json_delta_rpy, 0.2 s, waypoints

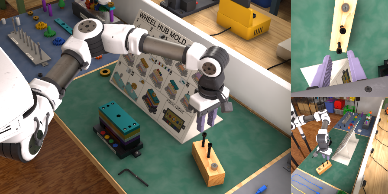R 735 -153 1021, -1 0 -100, -100 1 1, 31. Base. Camera 56 -748 1861, 47 61 -64, 79 -61 0

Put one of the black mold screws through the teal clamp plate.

{"arm": {"position": {"x": 0.1, "y": 0.4, "z": -5.5}, "rotation": {"roll": -0.4, "pitch": -0.4, "yaw": 0.0}}, "base": {"forward": 0.0, "left": -0.2, "turn_left": 0.0}}
